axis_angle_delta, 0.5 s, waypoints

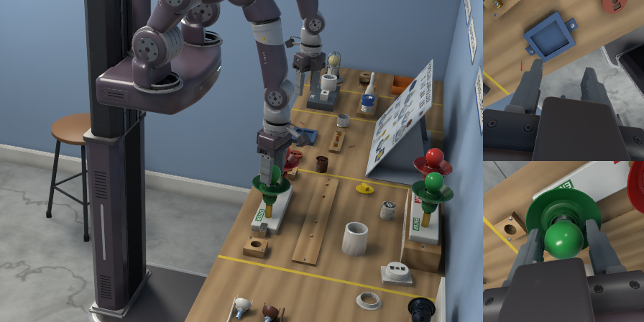R 390 -231 951, 0 -1 -100, 31 95 -1, 55. L 388 280 990, 0 0 -100, -67 -74 0, 50. Base. Camera 646 -1722 1792, -20 86 -47, 97 25 5

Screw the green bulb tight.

right position: 0.0 0.0 0.0; rotation: 0.03 -0.73 0.69 0.2; gripper: 3.6
left position: 0.0 0.0 0.0
base: 0.0 0.0 0.0
